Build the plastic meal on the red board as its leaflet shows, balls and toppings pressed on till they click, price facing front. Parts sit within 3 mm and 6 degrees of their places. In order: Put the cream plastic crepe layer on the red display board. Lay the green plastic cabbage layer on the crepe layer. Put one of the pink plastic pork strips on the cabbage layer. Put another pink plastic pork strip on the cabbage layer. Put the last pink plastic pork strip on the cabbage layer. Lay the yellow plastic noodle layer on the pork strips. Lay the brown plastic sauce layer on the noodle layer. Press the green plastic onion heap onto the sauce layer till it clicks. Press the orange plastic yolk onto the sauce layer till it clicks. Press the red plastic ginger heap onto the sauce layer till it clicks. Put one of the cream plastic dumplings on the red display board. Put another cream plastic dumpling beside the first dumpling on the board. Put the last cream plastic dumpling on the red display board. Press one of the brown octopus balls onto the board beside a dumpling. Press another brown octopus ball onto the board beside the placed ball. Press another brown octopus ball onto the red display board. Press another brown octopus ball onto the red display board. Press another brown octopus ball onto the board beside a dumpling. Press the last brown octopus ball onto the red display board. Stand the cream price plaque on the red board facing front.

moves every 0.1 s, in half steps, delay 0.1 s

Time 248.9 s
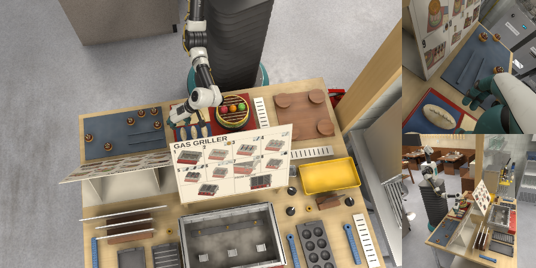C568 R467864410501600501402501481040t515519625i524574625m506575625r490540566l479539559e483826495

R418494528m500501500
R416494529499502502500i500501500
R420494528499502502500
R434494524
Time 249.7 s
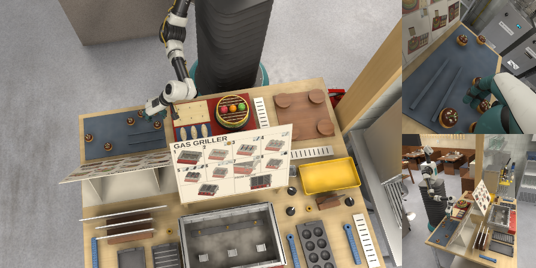C568 R443863417500600500401500483043t515518625i524575625m506576625r490540566l479539559e462825502

hold
R498522493
R493546486
R495552488
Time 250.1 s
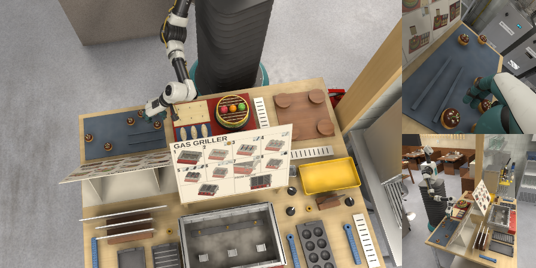C568 R442868416500600501401500483043t515518625i524575625m506576625r490540566l479539559e464825501

R500540494498500499500
R502526501
R501516502
R499506504
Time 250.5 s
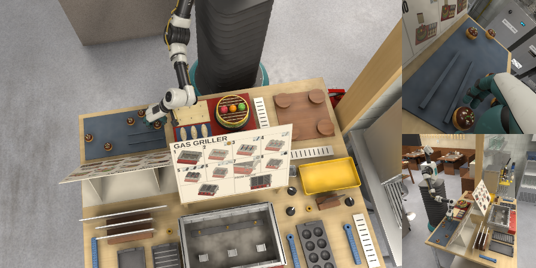C568 R442875415500600500401500483043t515518625i524575625m506576625r490540566l479539559e467826501

R501500502
hold
Rt500506500i500496500m500495500
hold
Rt500506500i500496500m500495500
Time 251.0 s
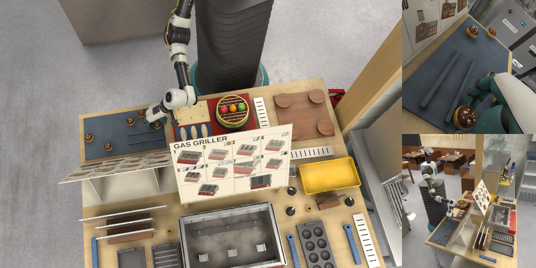C568 R442876415500600500401500483037t515521625i524573625m506573625r490540566l479539559e467826501

Rt500505500i500496500m500495500
Rt500505500i500496500m500495500
Rt500500499i500495500m500500499
Rt500506499i500499500m500498499
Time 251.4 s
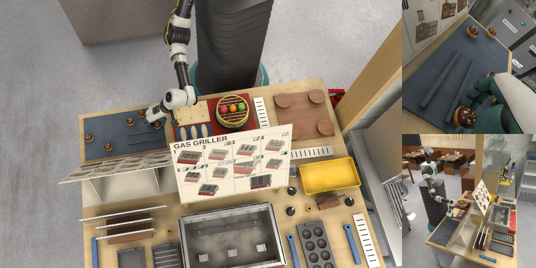C568 R442876415500600500401500483030t515524625i524569625m506569626r490540566l479539559e467826501

Rt501513497i499497499m500495498r500501498l500501498
Rt501515497i499496499m500494499r500500497l501500497
R499486502m500493498r500500497l501500497
R499470502i499494499r500500497l501500497
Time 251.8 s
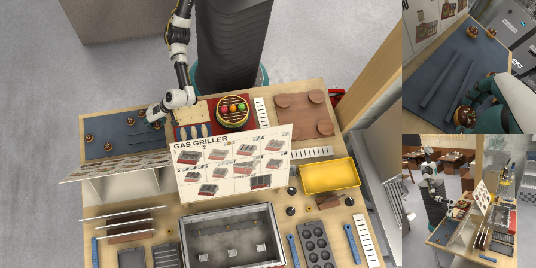C568 R442876415500600500401500483029t515526625i524570625m506570626r490540564l479539557e467826501

R499440502r500500497
R501424502r500500497l500500498
R501442502t501513497m499492498r500500497l500500498
R501474502m499493498l500500498
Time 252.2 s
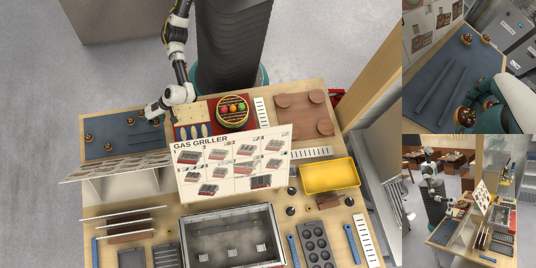C568 R442864415500600499401500483028t515526625i523569626m507569625r490540560l479539554e463824501

Rr500501497l500501498
hold
Rl500501499
R515498504500496500500r500501499l500501499
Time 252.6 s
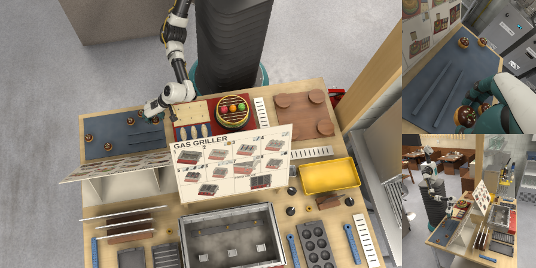C568 R442863415500600500401500483028t515526625i523569626m506569626r490541557l479540552e463824501

R541500509500486500500
R568502516500476500500
R588504519500470500500t500512497r499502499l500501500
R598506522500466500500
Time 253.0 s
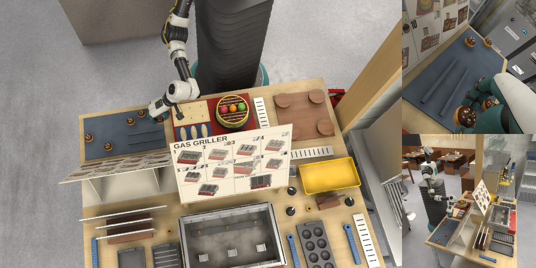C568 R451864417500600500404500472028t515526625i523569626m506569626r490542556l478541551e466828505

R600506520500464500500
R600506520500464500500
R600506520500464500500
R600508520500464500500
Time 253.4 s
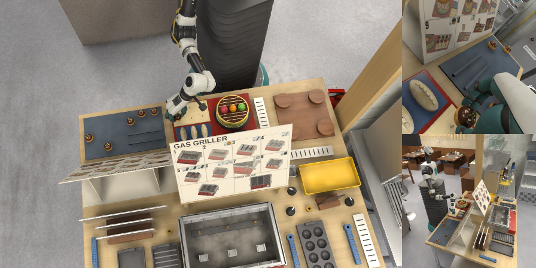C568 R472866421500600500414500449028t515526625i523569626m506569626r490543556l478542551e477835512

R602508521500464500500
R590506520500468500500
R569502514500476500500
R541500509500484500500
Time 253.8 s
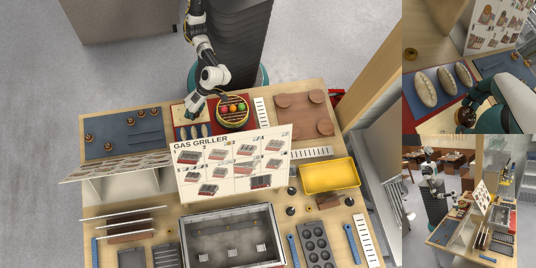C568 R490868425499600500429500430028t515526625i523569626m506569626r490543556l478542551e490840518

hold
hold
R501498502
hold
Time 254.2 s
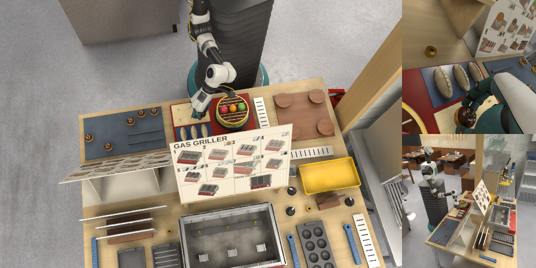C568 R494868425499600500432500426028t515526625i523569626m506569626r490543556l478542551e491840519

hold
R501502502
R503508503
R503510503
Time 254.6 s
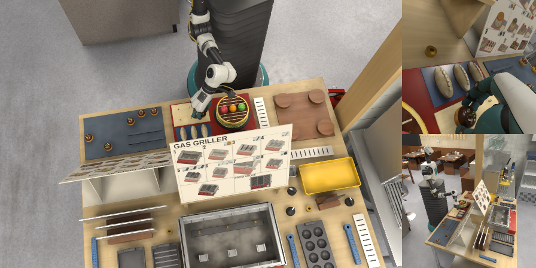C568 R494869426499600500432500427028t515526625i523569626m506569626r490543556l478542551e491840520

R501508502
R501508502
R501508502
R501508502
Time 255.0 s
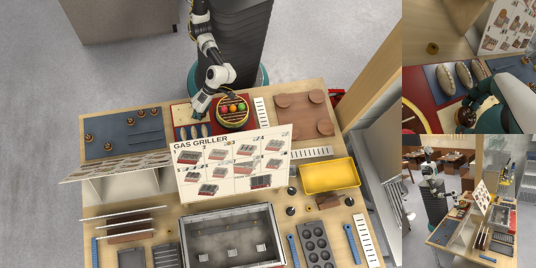C568 R494871426499600500432500427028t515526625i523569626m506569626r490543556l478542551e491840520

R501506502
R501502502
R501502502t500513497i500494498
Rt500515496i500493498m500492497
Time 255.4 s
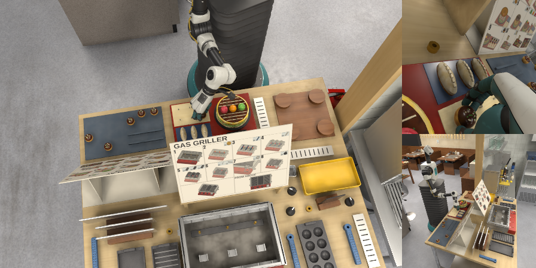C568 R494872426499600500432500427028t515526625i523569625m506569625r490543556l478542551e491840520

R501502502501500498500t500517495i499492498m500491497
hold
hold
hold
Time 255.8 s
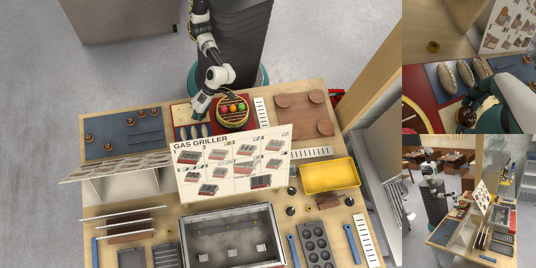C568 R494872426500600500432500427028t514526624i523569625m506569625r490543556l478542551e491840520

R501508502t502526492i499488497m500487496
R501516502t503532488i498484495m500484494
R501524502t503533487m500483494
R501530502
Rt504534487
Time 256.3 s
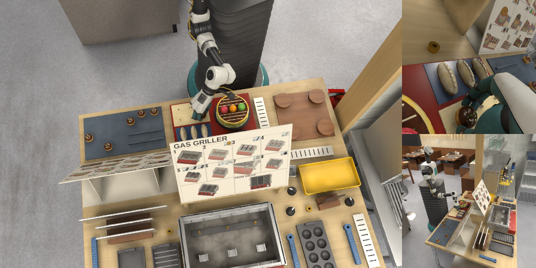C568 R494873426500600499432499427027t514526624i523568625m506568625r490543556l478542551e491840521

R503524503
R503512503
R503498503
R501496502
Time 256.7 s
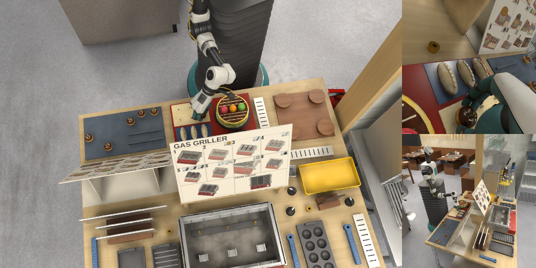C568 R494873426500600500432500427027t514527624i523568625m506569625r490543556l478542551e491840520

R503496503
hold
Rt504531488i499487496m499485494
hold
Rt502517495i499493498m500491497
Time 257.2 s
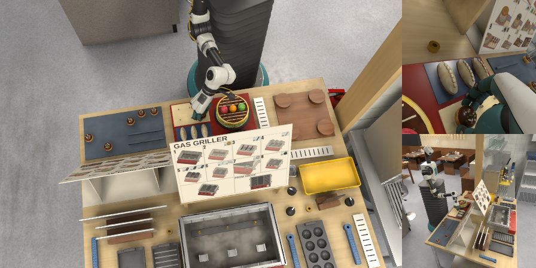C568 R494872426500600500432500427027t515527624i524568625m506569625r490543556l478542551e491840520

Rt500499500i499500500m501500500
Rt500498500i499502500m501502500
Rt500496500i500503500m500503500
Rt500492500i500506500m500506500r500499502l500499501
Rt500493500i500507500r501497503l501498505
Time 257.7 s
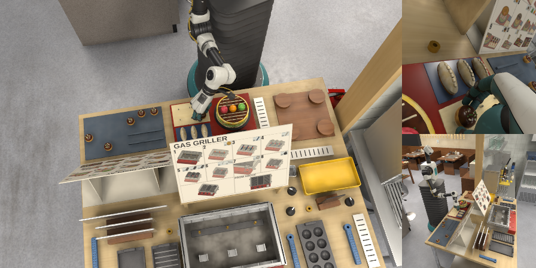C568 R494872426500600500432500427037t515522624i524573625m506574625r490543556l478542551e491840521

Rt500497500i500503500m500502500r500499505l500499503
Ri500499500m500499500r500499503l501499505
R499490502r500500502l501499504
R499480502r500500502
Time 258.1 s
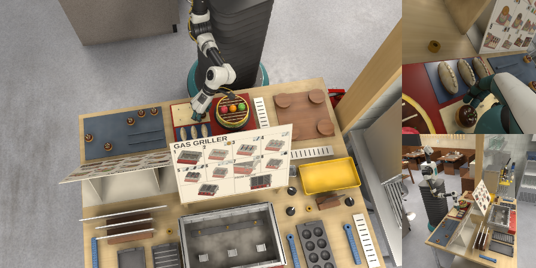C568 R494872426500600500432501427042t515519624i524575625m506575626r490541561l479540557e491840520

R499462502r500500502l500500502
R502442501r500500502
R502442501r500500502l500500501
R501466502r500500502
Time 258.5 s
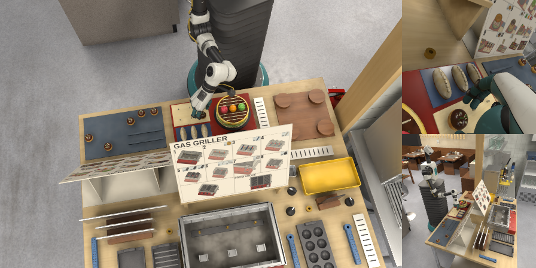C568 R494863426500600500432500427041t515519624i524575625m506575625r490541564l478540559e491840518

Rr500500502
hold
hold
R474498505499510502500t500499500
R444498510499520502500
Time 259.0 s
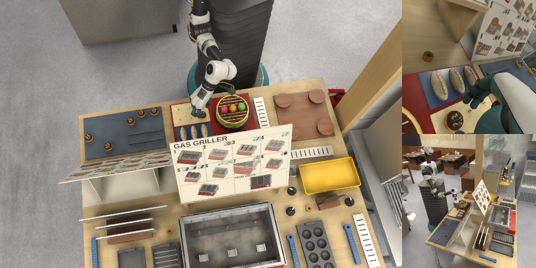C568 R494862426500600500432500427041t515519624i524575625m506575625r490541566l478539559e490839518

R415498515500528500500
R402498517500532500500
R393498519500536500500
R393498519500536500500
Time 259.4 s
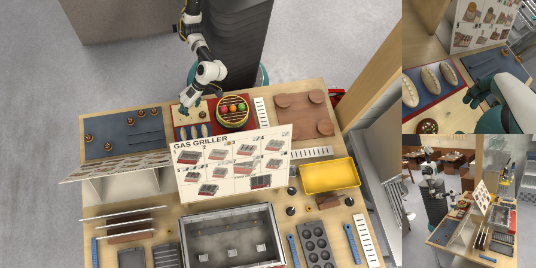C568 R476862428500600500418500442042t515518624i524575625m506575625r490541566l478539559e473836517

R395498520499536502500
R395498520499536502500
R395498520500536500500
R398498518500534500500
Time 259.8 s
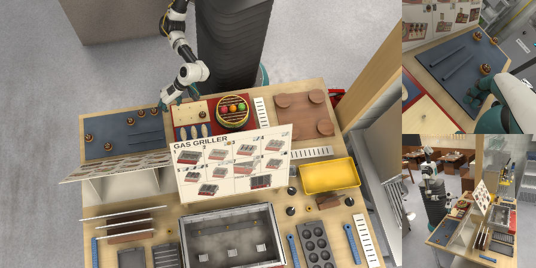C568 R454863432500600500406500465042t515518624i524575625m506575625r490541566l478539559e452828518

R417498515500528500500
R444496510499520502500
R472496505499512502500
hold
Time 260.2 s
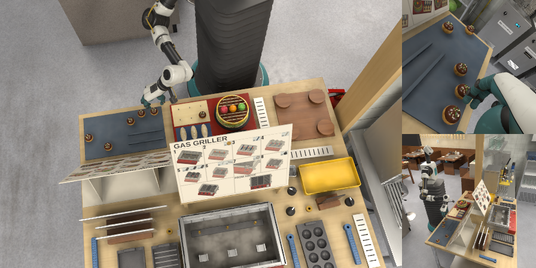C568 R438863434500600499402500482042t515518624i524575625m506575625r490541566l478539559e442820518

hold
hold
hold
hold
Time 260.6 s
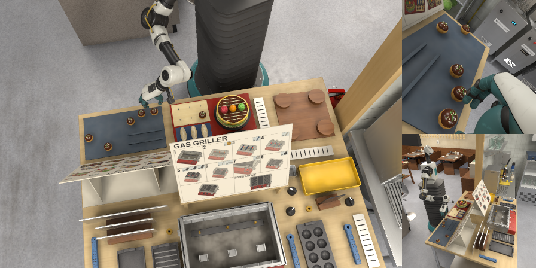C568 R438863434499600499401499483042t515518624i524575625m506575625r490541566l478539559e442820518

R504498501
hold
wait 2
R498524491
R494548484502498499500
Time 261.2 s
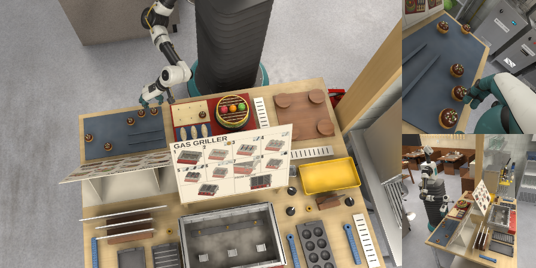C568 R438863434499600499401499483042t515518624i524575625m506575625r490541566l478539559e444821517

R495552486
R500540494
R502530501
R501520502
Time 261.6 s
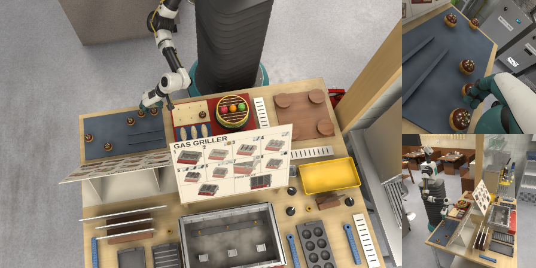C568 R437874432500600501402500482042t515518624i524575625m506575625r490541566l478539559e449825517

hold
hold
hold
Rt500505500i500496500m500495500
hold
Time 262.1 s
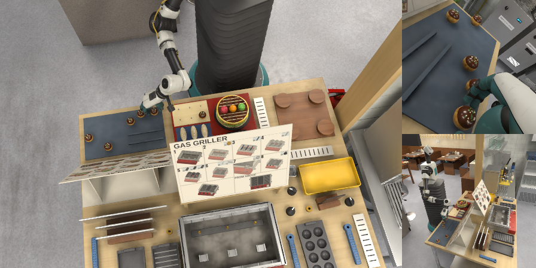C568 R437876432500600501402500482042t515518624i524575625m506575626r490541566l478539559e450826517

Rt500505500i500496500m500494500
Rt500504500i500496500m500495500
Rt500504500i500496500m500497500
Rt500499500i500496500m500500499
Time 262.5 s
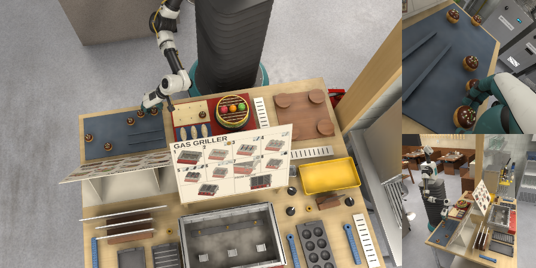C568 R437876432500600501402500482031t515523625i524569625m506569626r490541566l478539559e450826517

R502498501t501504499i500499500m500497499
Rt501511498i499497499m500494498r500500498l501500498
Rt501514497i499496499m500493498r500500497
Rr500500497l501500497
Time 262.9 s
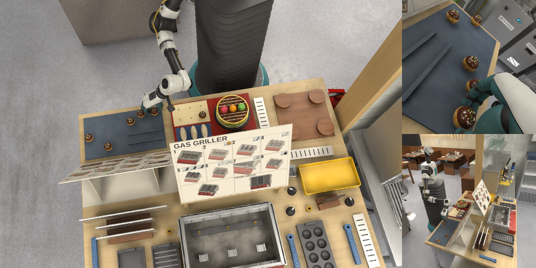C568 R437876432500600501402500482030t515524624i524568625m506568625r490541564l479540558e450826517

R502490501t501513497i500495499m500493498r500500497
R502480501i499494499r500500497l500500498
R502456501r500500497l500500498
R501430502m499492497r500500497l500500498
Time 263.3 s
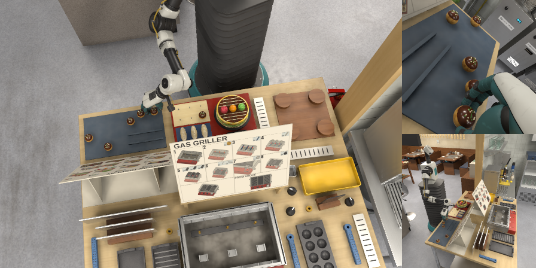C568 R437873432500600500402500482029t515524624i524568625m506568625r490541561l479540555e448825517

R501428502t500513497l500501498
R502458501t501515497i500493498m500491497r500501498l500501498
Rt501516496i500492498r500501498l500501498
Rt501517496l500501498
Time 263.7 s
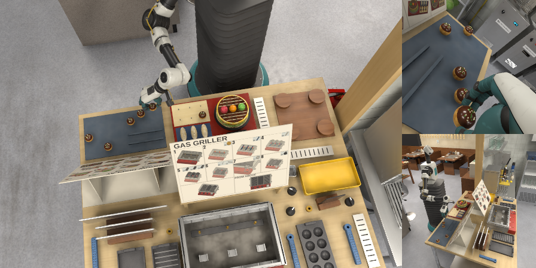C568 R437863432500600500402500482029t515524624i524568625m506567625r490541558l478541553e444820516

Rr499501499
R506496502l500501499
R528498505500492500500
R554500506500482500500m499491497r500501499
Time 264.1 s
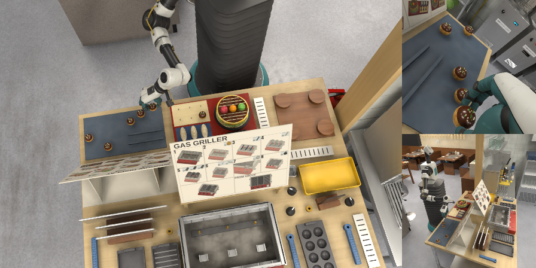C568 R438863432500600501402500482028t515524624i524568625m507567625r490542556l478542551e445821516

R582504510500472500500
R598504512498466499500
R606506514498464499500
R606508514500464500500
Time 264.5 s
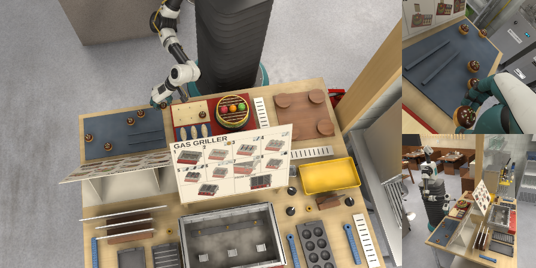C568 R454864434500600500407500463028t515525624i524568625m506567625r490543556l478542551e456831521

R606508514500464500500
R607506512500464500500
R606506514500464500500
R602506513498466499500
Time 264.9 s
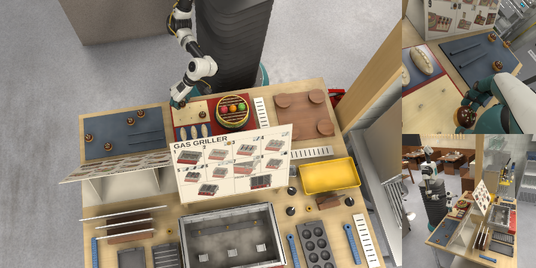C568 R476866437500600500420500441028t515524624i524568625m506567625r490543556l478542551e475840527

R584504512498472499500
R558502507500480500500
R530500504500488500500
hold
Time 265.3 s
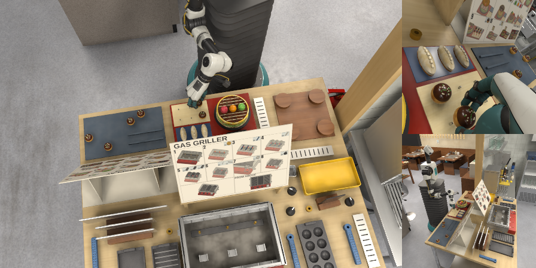C568 R491867439499600500432500427028t515524624i524568625m506567625r490543556l478542551e486843531

hold
hold
hold
R503504503
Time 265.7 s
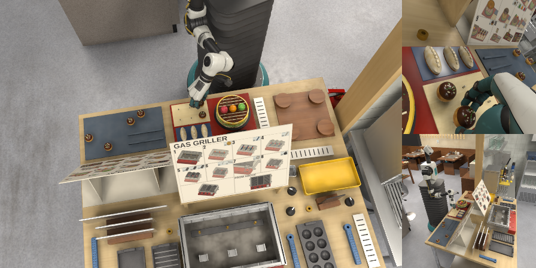C568 R491868439500600500432500426028t515524624i524568625m506567625r490543556l478542551e486843531

R503510503
R503512503
R501508502
R502506501
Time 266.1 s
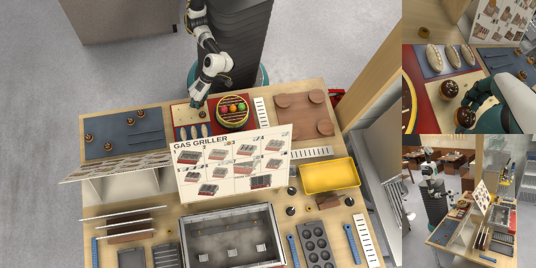C568 R491870439500600500432500426028t515524624i524568625m506567625r490543556l478542551e487843532

R502506501
R502508501
R501508502
hold
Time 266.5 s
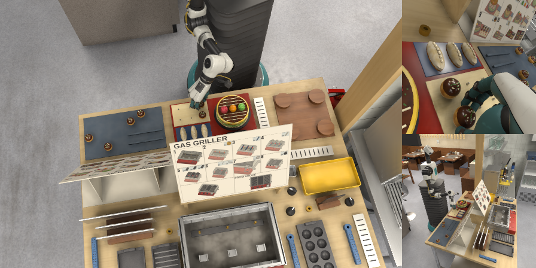C568 R491872439500600500432500426028t515525624i524568625m506567625r490543556l478542551e487843533

Rt500517496i498492498
R502500501
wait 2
R502508501t502525492i499488496m500487495
R502514501t503532488i498484495m500483493
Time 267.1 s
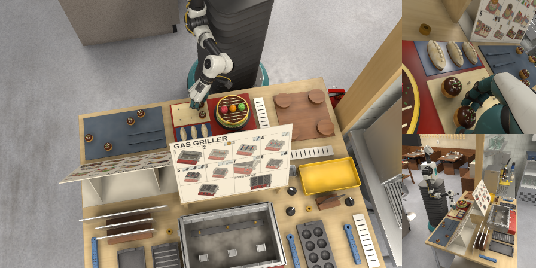C568 R491872439500600500432499426028t514525624i523568625m506567625r490543556l478542551e487843533

R501522502t503533488
R501526502t503534487i498484495
R501526502t504534487
hold
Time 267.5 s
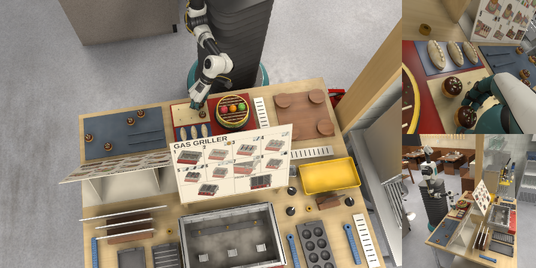C568 R491873439500600498432498427027t514525624i524567625m506567625r490543556l478542551e487843533

R502508501
R504494501
R504492501
hold
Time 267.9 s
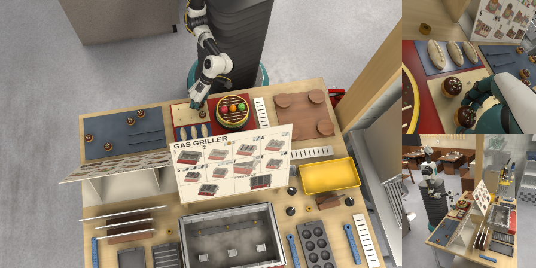C568 R491873439500600500432500427027t514525624i524567625m506567625r490543556l478542551e487843533

hold
Rt503526492i498488497m500487495
Rt501509498i499496499m500495498
Rt500499500i500501500m500501500
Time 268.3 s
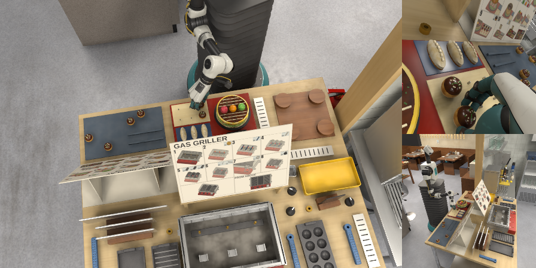C568 R491872439499600500432499427028t514525624i524568625m506568625r490543556l478542551e487843533

Rt500497500i500503500m500503500
R502496501t500495500i500504500m500504500
Rt501493500i500506500m500506500r500500503l501498503
Rt501496500i500504500r500499504l500499503
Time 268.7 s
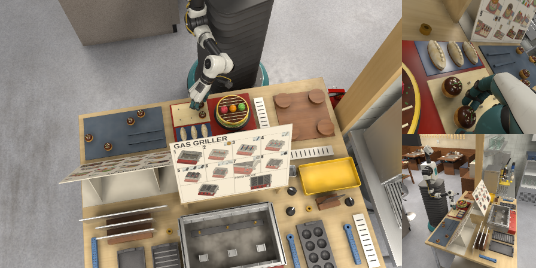C568 R492872439500600500432500426039t514519624i524573625m506573625r490543557l478541552e487843533

Rt500499500i500501500m500502500r500498507l501498505
R499496502t500501500r500499504l500499503
R501486502r500501503
R501472502r500500502l500500502
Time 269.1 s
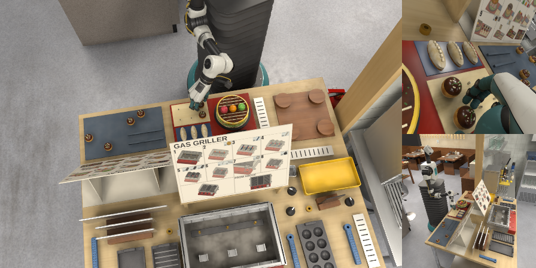C568 R491872439500600500432500426041t515519624i524574625m506575625r490541563l478540556e487843533

R502450501r500500502
R502438501
R502454501r500500502l501500502
R502480501r500499501
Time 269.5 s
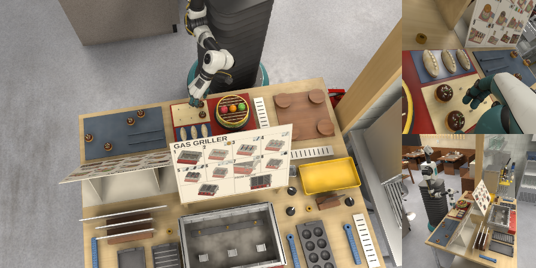C568 R491862439500600499432499427041t515519624i524574625m506575625r490541565l478539558e487842530

Rr500499501
hold
hold
R473498499500508500500i500501500
R443500495500516500500
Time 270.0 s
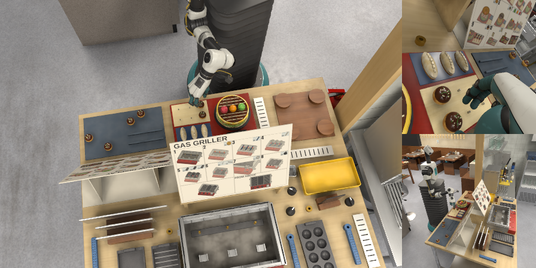C568 R491862439500600500432500427041t515519624i524574625m506575625r490540566l479539559e485842529

R413500491500524500500
R401500490500528500500
R392498492500530500500
R392498492500530500500
